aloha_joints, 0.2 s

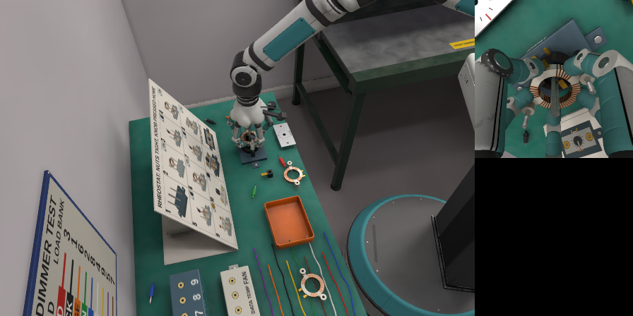R joints 0 58 76 0 45 -22, 698 -1 62, 0 0 -100, 93 37 0, 49, tips 0 -30 146, 29 -10 146, 20 27 146, -20 27 146, -29 -10 146. Torso joints 753. Camera 555 717 884, 16 -60 -78, -98 -17 -7
[0.003, 1.020, 1.331, 0.004, 0.788, -0.387, 0.31, 0.000, -0.030, 0.146, 0.029, -0.010, 0.146, 0.020, 0.027, 0.146, -0.020, 0.027, 0.146, -0.029, -0.010, 0.146, 0.753]

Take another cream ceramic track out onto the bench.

[0.003, 0.979, 1.344, 0.004, 0.817, -0.387, 0.21, 0.000, -0.019, 0.141, 0.013, -0.004, 0.139, 0.010, 0.014, 0.139, -0.011, 0.015, 0.140, -0.014, -0.004, 0.139, 0.753]
